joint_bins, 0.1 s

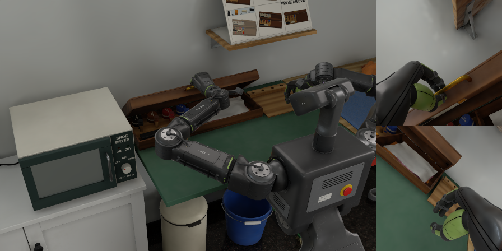R joints 107 60 -76 126 -101 87 -121, 432 -197 151, 6 1 -100, 99 13 6, 19, tips 15 29 124, 23 64 125, 6 64 125, -10 40 66, -21 39 59. L joints 101 44 -87 111 19 -69 81, 623 152 214, 74 1 -67, -67 0 -74, 2, tips 16 -38 124, 24 -55 125, 7 -55 124, -11 -43 56, -22 -42 51. Torso joints 277. Base. Camera -753 804 1056, 76 -33 -57, -40 -92 0

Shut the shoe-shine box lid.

128 128 128 128 128 128 128 52 128 128 128 128 128 128 128 128 128 128 128 128 128 128 128 126 129 128 132 125 126 130 0 128 128 128 128 128 128 128 128 128 128 128 128 128 128 128 128 128 128 128
